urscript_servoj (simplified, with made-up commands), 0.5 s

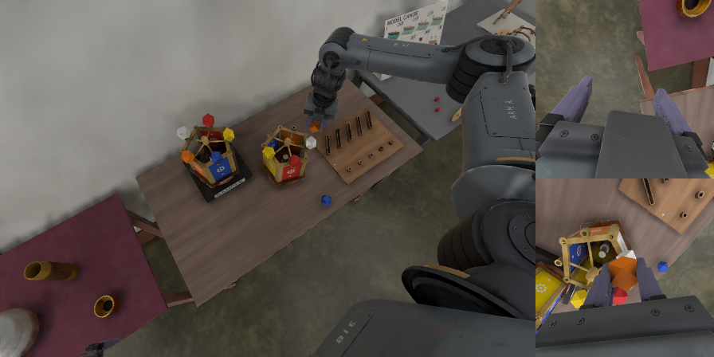R joints 76 70 -94 85 -73 -3 -15, 449 -502 283, 0 0 -100, -86 -51 0, 35. L joints -10 8 12 111 38 -105 7, 341 399 196, 1 0 -100, 82 -58 0, 94. Torso joints 637. Base. Camera 203 -41 956, 29 -28 -92, -69 -72 0
right: servoj([1.3336, 1.2172, -1.6338, 1.4894, -1.2797, -0.0548, -0.2688])
right: rq_move(159)
left: servoj([-0.1824, 0.1323, 0.2043, 1.9405, 0.6714, -1.8358, 0.1236])
left: rq_move(0)
set_torso([0.637])
set_base([0.000, 0.000, 0.0000])

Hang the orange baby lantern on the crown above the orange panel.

right: servoj([1.2998, 0.9075, -1.6450, 0.9908, -1.2377, 0.0154, -0.3688])
right: rq_move(165)
left: servoj([-0.1826, 0.1311, 0.2048, 1.9403, 0.6716, -1.8356, 0.1227])
set_base([0.000, 0.000, 0.0002])
